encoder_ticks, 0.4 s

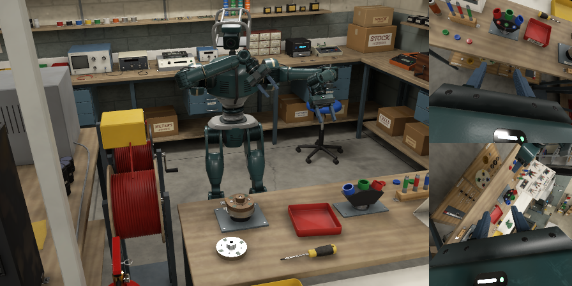R joints 105 14 -74 96 -102 72 110, 482 105 393, 50 52 -69, 19 71 68, 46. L joints 95 71 -86 110 -119 67 50, 560 354 261, 70 8 -71, 10 -100 -1, 58. Torso joints 459. Base. Camera 2241 -373 962, -90 10 -42, 13 99 -3
3246,2209,1210,3145,882,2863,3303,46,3133,2850,1068,3300,695,2809,2620,58,459,0,0,2048

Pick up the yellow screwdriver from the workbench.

3244,2207,1208,3138,882,2861,3298,46,3131,2847,1066,3293,695,2805,2617,58,459,16,1,2037
